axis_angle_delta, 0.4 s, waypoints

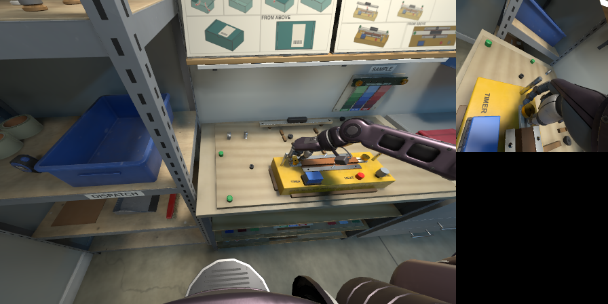R 452 -279 105, 0 -1 -100, 57 82 0, 2, tips 1 30 105, 25 51 105, 5 37 58, -8 34 52, -18 35 47. Base. Camera 129 -9 542, 66 -4 -75, -7 -100 0

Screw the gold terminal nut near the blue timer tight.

position: 0.0 0.0 0.1; rotation: 0.38 0.42 -0.83 0.6; gripper: 0.0; thumb: 1.3 0.7 -0.2; index: -0.6 -0.8 -0.3; middle: 0.0 0.0 -0.1; ring: 0.0 0.0 -0.1; little: 0.0 0.0 0.0
base: 0.0 0.0 0.0
